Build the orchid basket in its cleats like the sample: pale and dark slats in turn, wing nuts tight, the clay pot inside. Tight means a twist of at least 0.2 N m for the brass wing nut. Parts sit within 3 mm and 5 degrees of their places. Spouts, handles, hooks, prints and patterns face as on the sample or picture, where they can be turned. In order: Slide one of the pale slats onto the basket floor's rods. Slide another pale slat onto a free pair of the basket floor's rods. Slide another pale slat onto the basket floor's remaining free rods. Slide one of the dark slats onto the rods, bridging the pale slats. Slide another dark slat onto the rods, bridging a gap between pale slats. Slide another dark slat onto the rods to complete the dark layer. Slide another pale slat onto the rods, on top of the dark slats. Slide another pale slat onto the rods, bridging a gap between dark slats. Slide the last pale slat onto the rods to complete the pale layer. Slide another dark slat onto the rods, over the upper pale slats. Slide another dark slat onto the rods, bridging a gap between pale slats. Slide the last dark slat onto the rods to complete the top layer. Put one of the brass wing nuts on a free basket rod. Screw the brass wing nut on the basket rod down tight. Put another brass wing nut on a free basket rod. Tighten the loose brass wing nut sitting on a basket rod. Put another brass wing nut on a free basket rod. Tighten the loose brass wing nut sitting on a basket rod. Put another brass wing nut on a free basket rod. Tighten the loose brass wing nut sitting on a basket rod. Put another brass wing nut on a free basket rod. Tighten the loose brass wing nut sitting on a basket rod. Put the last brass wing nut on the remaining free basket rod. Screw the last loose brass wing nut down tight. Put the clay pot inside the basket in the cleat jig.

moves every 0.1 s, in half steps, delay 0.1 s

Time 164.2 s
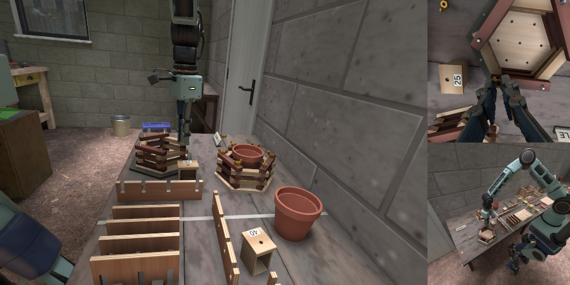C522 R480557399500600500459500591011e473424337

R500500500500608500500
R500500500500610500500
R499500502500610500500
R499500502500610500500
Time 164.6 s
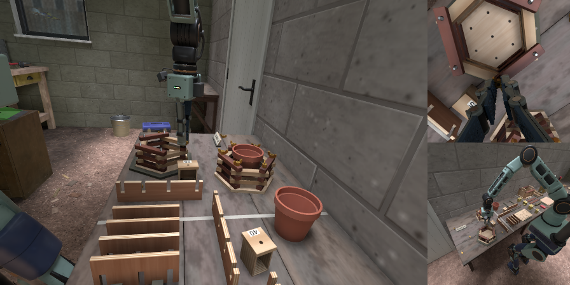C522 R480557399500600500537500593011e467420342

R499500502500610500500
R500500500500610500500
R500500500500608500500
R500500500500610500500
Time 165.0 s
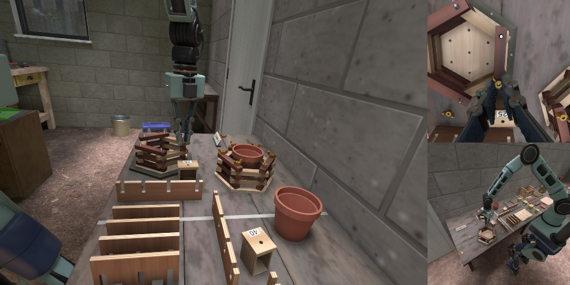C522 R480557399500600500593500536011e461417348

R500500500500608500500
R500500500500608500500
R500500500500608500500
R500500500500608500500
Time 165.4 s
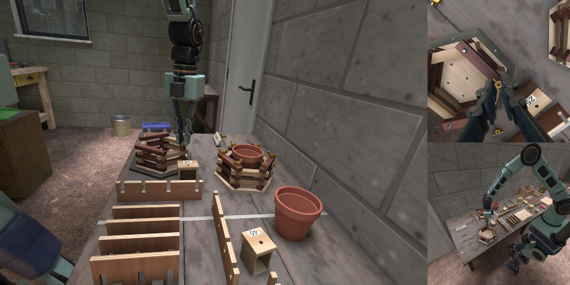C522 R480556399500600500590500456011e454415354

R500500500500608500500
R500500500500608500500
R500500500500608500500
R500500500500608500500
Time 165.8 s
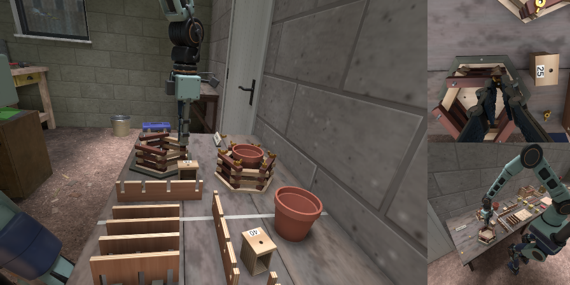C522 R480556399500600500529500404011e447415360

R500500500500608500500
R500500500500606500500
R500500500500608500500
R500500500500610500500
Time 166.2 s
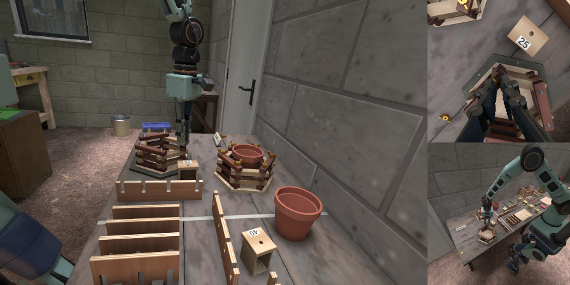C522 R480556399500600501451501413011e440416365

R500500500500610500500
R500500500500608500500
R500500500498608499500
R500500500498608499500
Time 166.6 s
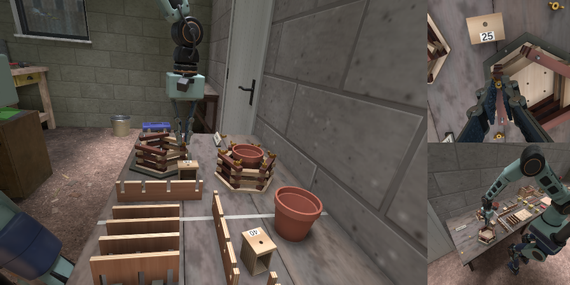C522 R481556400500600501403501477011e433418370

R500500500500608500500
R500500500500608500500
R500500500500610500500
R500500500500606500500
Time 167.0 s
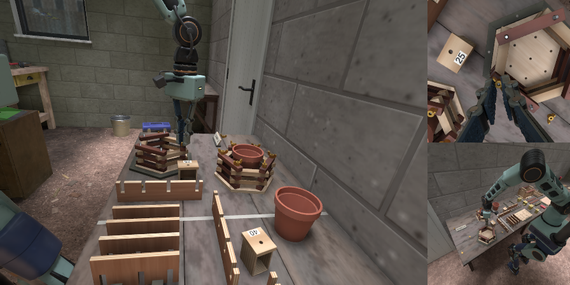C522 R481556400501600501416500554011e426421375

R500500500500576500500
R500500500500546500500
R500500500500522500500
hold
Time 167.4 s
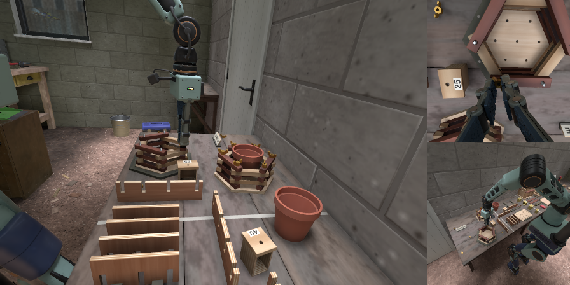C522 R480556400501600501459499591011e421424379

hold
R500500500500478500527
R500500500500452500500
R500500500500424500500
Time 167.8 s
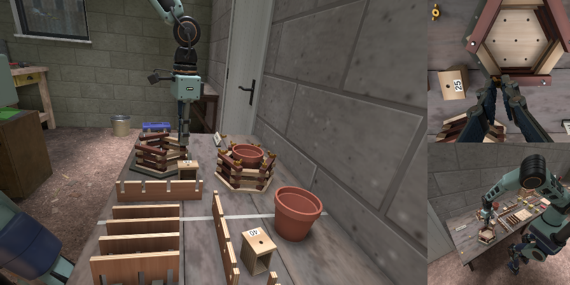C522 R481556400501600501456499590012e421424378

R501500498500404500500
R501498498500392500500
R500500500500394500500
R500500500500394500500
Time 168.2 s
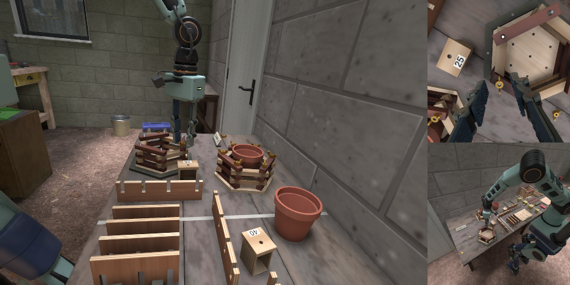C522 R481556400501600501410500544038e427421374

R500500500500392500500
R500498500500392500500
R500498500500394500500
R500500500500394500500
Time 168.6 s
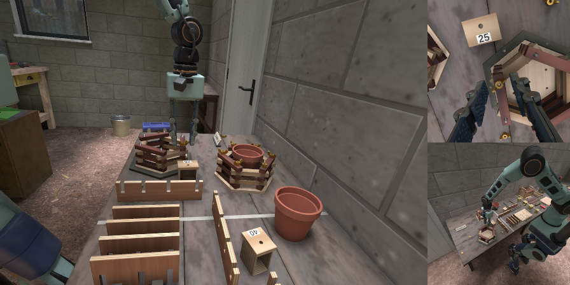C522 R480556400501600501406501465038e434417369

R500500500500394500500
R500500500500394500500
R500500500500394500500
R500500500500392500500
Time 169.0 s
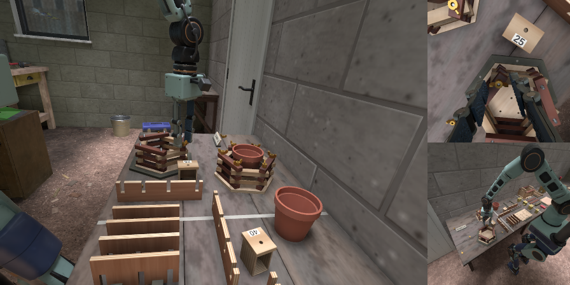C522 R481556399501600501459501409038e441415364

R500500500500396500468
R500500500500422500500
R500500500500456500500
R500500500500480500500
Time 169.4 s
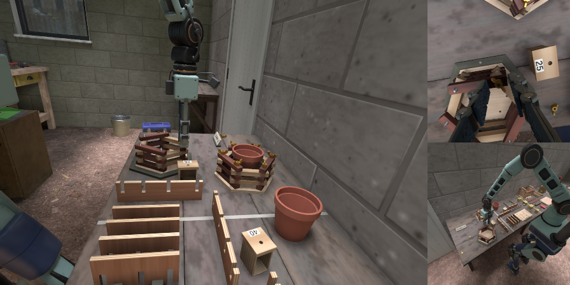C522 R481556399501600500533500405022e448415359

hold
hold
hold
hold
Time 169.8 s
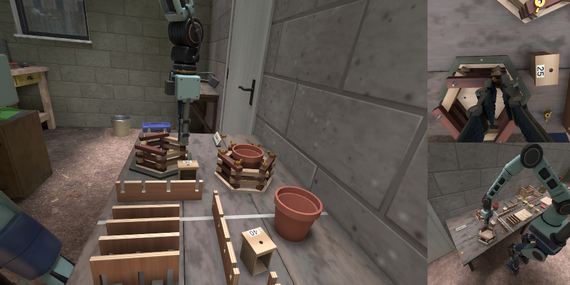C522 R480556399501600500538500408011e448415359

R500500500500526500500
R500500500500552500500
R500500500500578500500
R500500500500600500500
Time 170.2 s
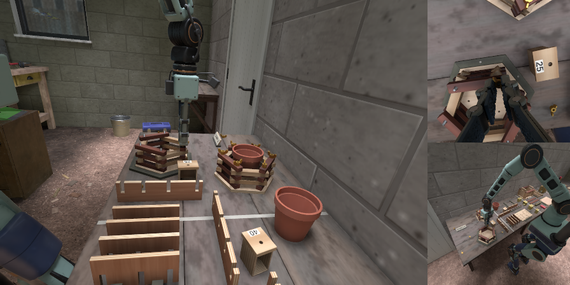C522 R480556399501600500521500402011e446415360

R500500500500608500500
R502500501500604500500
R500500500500464500500
R500500500500422500500
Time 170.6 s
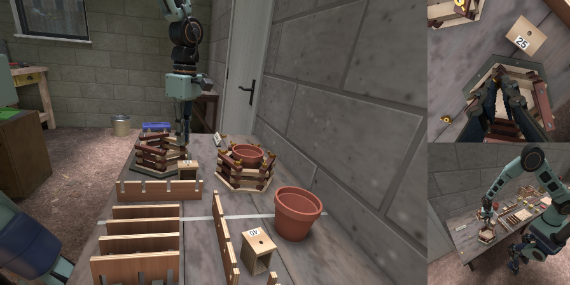C522 R480556399501600500450501413011e440416365

hold
R498500499
hold
R498500499500498500518
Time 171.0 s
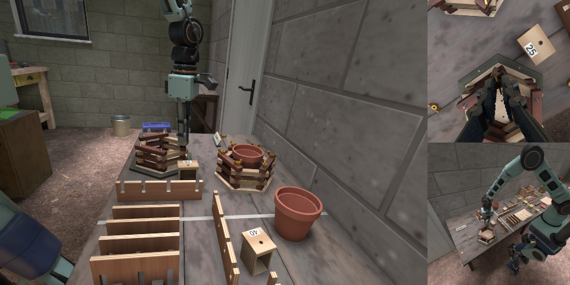C522 R481556399501600501481501402011e443415363

hold
hold
hold
hold
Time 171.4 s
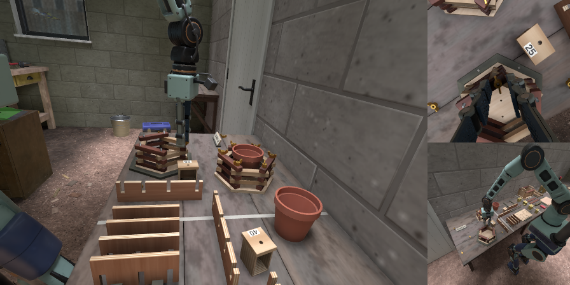C522 R480556399501600501482501402030e443415363

hold
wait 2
R500490500499500502500
R503476499
R517460492500496500500
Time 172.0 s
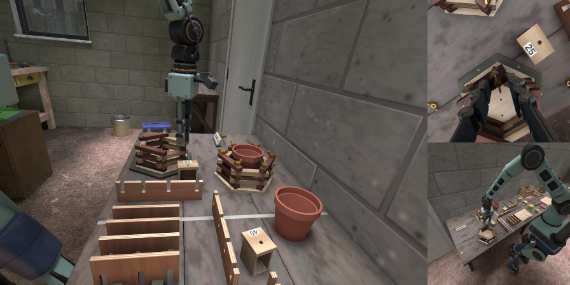C522 R480555399500600500482500402029e443415363

R534454479500490500500
R562462465499482502500
R582476454499474502500
R594488447500466500500
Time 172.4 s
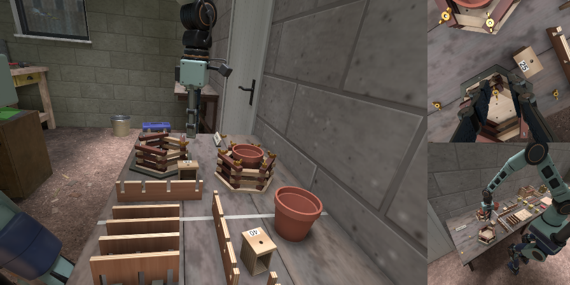C522 R490546394500600500492500400029e445410357

R593494445502464501500
R594498447500464500500
R595500446500462500500
R592502446500462500500
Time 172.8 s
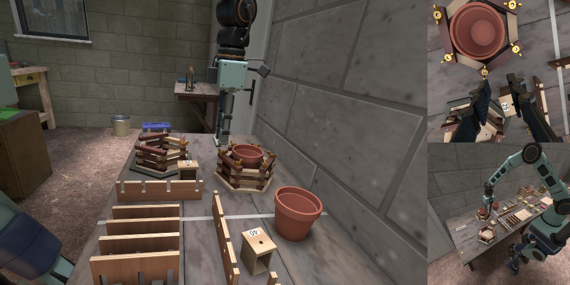C522 R511545382500600500519500402029e458413347

R594502447501462498500
R595502446501462498500
R592504446500462500500
R594508447500462500500
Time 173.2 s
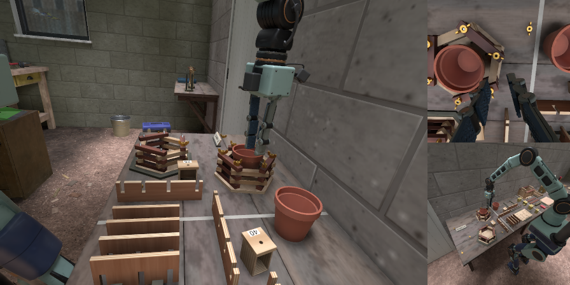C522 R531545370500600500547500411029e470419338

R590518450501466498500
R581538453501476498500
R565558463501488498500
R539572479
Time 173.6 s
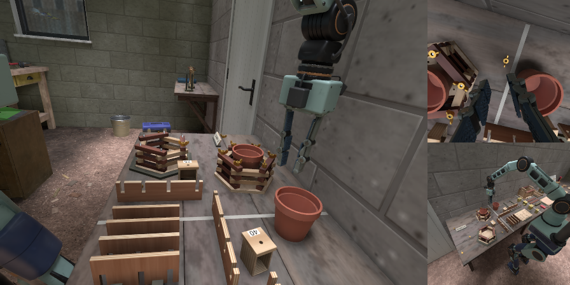C522 R549551360499600500565501424029e481432330

R512572496499500497500
R499556502
R499534502
R500514500
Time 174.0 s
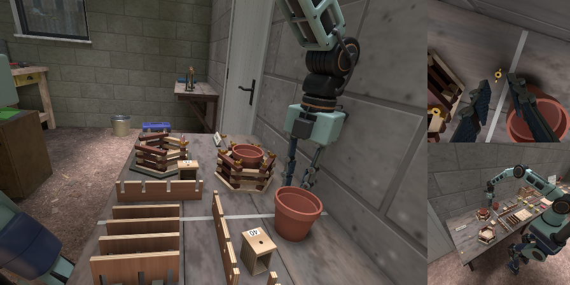C522 R552565358500600500565500424029e485444330

hold
hold
hold
R499512502
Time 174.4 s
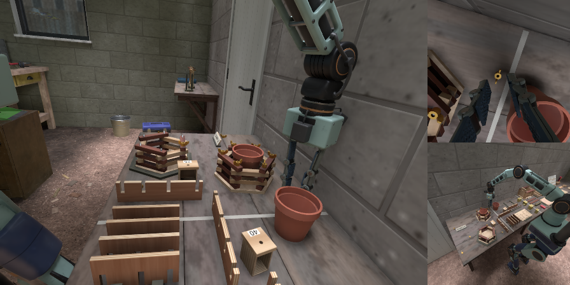C522 R552566358500600500565500424029e486445330

R501522503
R501532503
R502534501500498500500
R500532500
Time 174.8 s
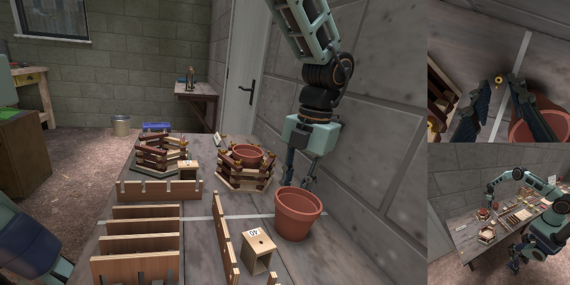C522 R552572358500600500566500424029e487450331

R502522501
R499514502
R499508502
R500504500
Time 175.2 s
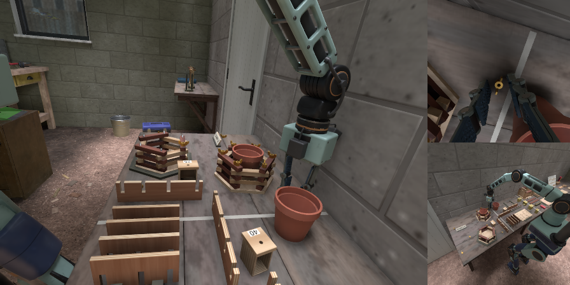C522 R552575359500600500566500425029e487453331

hold
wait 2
R500500500500500500477
hold
hold
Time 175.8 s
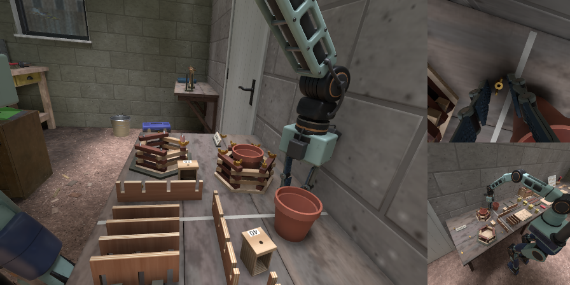C522 R553576359500600500566500425029e487453331

hold
hold
hold
hold
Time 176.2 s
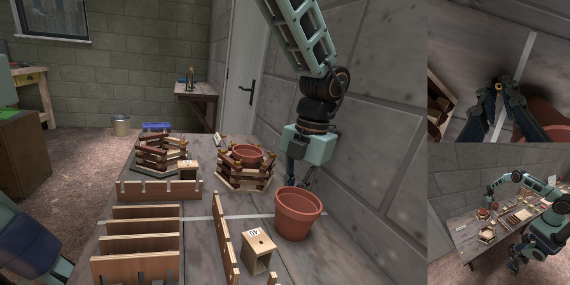C522 R553576359500600500566500425011e487453331

hold
R500488500
R500474500
R500450500
R500428500
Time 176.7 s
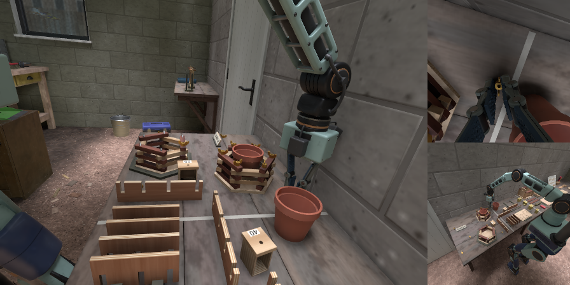C522 R553573359500600500566500425011e487451331

R500406500
R494400501500498500500
R465412511500486500500
R435438521499470502500
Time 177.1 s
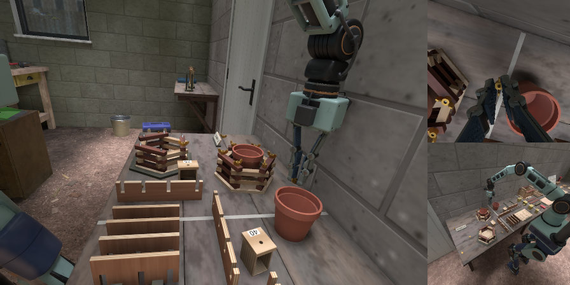C522 R552554359501600500566500425011e483437329

R425466526499444502500
R426484525499420502500
R430494522499410502500
R430498525499408502500
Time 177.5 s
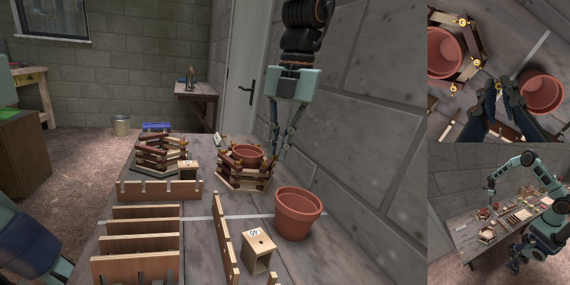C522 R537545363501600500590499456011e476422328

R433500524499410502500
R431500523501408503500
R432500522502408501500
R432500522500408500500
